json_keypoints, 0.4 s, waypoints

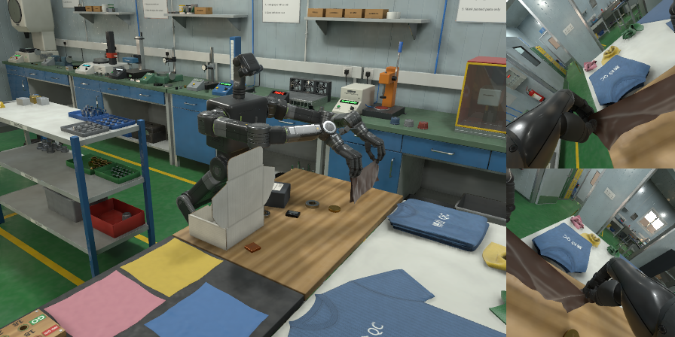R 666 30 983, 21 1 -98, 98 4 21, 0, tips 11 43 125, 20 47 125, 3 55 126, -13 47 122, -28 49 109. L 658 243 984, 21 1 -98, -98 -4 -21, 0, tips 17 -46 121, 21 -58 126, 4 -53 124, -12 -51 121, -27 -53 109. Base. Camera 1434 -1524 1659, -61 70 -36, 75 66 1
{"right": {"points": [641.4, 28.7, 1100.4, 656.4, 29.4, 981.0, 675.9, 30.3, 985.1], "thumb": [10.9, 43.3, 124.6], "index": [20.2, 47.1, 124.5], "middle": [3.4, 54.5, 126.4], "ring": [-13.0, 47.4, 121.8], "little": [-27.9, 49.2, 108.8]}, "left": {"points": [633.0, 242.1, 1100.9, 648.6, 242.7, 981.5, 668.1, 243.6, 985.7], "thumb": [16.9, -45.5, 121.0], "index": [20.5, -58.4, 125.7], "middle": [3.8, -52.8, 123.6], "ring": [-12.2, -50.6, 121.4], "little": [-27.1, -52.7, 108.9]}, "base": [0.0, 0.0, 0.000]}

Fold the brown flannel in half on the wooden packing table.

{"right": {"points": [641.5, 27.3, 1099.9, 656.4, 27.9, 980.4, 676.0, 28.7, 984.5], "thumb": [17.4, 66.6, 115.0], "index": [19.5, 36.2, 119.6], "middle": [4.6, 45.0, 122.1], "ring": [-13.0, 48.2, 121.8], "little": [-27.8, 49.6, 108.7]}, "left": {"points": [632.7, 243.4, 1100.3, 648.2, 244.0, 980.9, 667.8, 244.9, 985.1], "thumb": [18.2, -60.6, 113.9], "index": [20.4, -44.1, 120.4], "middle": [4.2, -49.2, 121.9], "ring": [-12.2, -50.5, 121.4], "little": [-27.0, -52.7, 108.9]}}
